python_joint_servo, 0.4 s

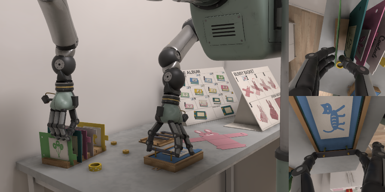R joints 79 19 -117 120 -47 -23 2, 312 35 59, -3 33 -94, -100 3 4, 97, tips 0 -60 146, 23 93 137, 0 55 148, -23 70 147. L joints 98 26 -125 84 -62 8 -113, 579 217 111, 0 6 -100, 16 -98 -6, 9, tips 0 14 145, 23 -13 147, 0 -13 147, -23 -13 147. Torso joints 816. Base. Camera -289 830 376, 64 -76 -14, -77 -64 -4
right.servo_j([1.386, 0.331, -2.041, 2.091, -0.812, -0.409, 0.041])
right.gripper.move(0.097)
right.move_thumb(0.000, -0.060, 0.146)
right.move_index(0.023, 0.093, 0.137)
right.move_middle(0.000, 0.055, 0.148)
right.move_ring(-0.023, 0.070, 0.147)
left.servo_j([1.711, 0.462, -2.184, 1.470, -1.084, 0.147, -1.969])
left.gripper.move(0.009)
left.move_thumb(0.000, 0.014, 0.145)
left.move_index(0.023, -0.013, 0.147)
left.move_middle(0.000, -0.013, 0.147)
left.move_ring(-0.023, -0.013, 0.147)
torso.move(0.816)
base.move(0.000, 0.000, 0.000)

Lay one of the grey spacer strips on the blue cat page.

right.servo_j([1.378, 0.322, -2.066, 2.068, -0.781, -0.414, 0.020])
right.gripper.move(0.083)
right.move_thumb(0.000, -0.054, 0.147)
right.move_index(0.023, 0.092, 0.137)
right.move_middle(0.000, 0.045, 0.149)
left.servo_j([1.710, 0.462, -2.185, 1.469, -1.083, 0.147, -1.969])
left.move_thumb(0.000, 0.015, 0.145)
left.move_index(0.023, -0.012, 0.147)
left.move_middle(0.000, -0.012, 0.147)
left.move_ring(-0.023, -0.012, 0.147)
